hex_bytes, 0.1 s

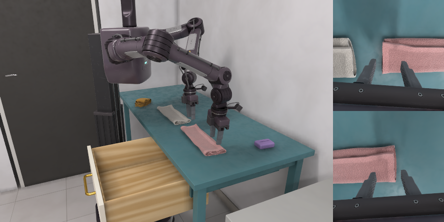R 204 484 957, -4 99 12, 29 13 -95, 50. L 122 484 1226, 4 99 -12, 29 -13 -95, 50. Base. Camera 1383, -1 35 94, 100 3 0

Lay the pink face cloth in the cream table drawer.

80080E8708008008008B38047FA87F8008008008B0800800800
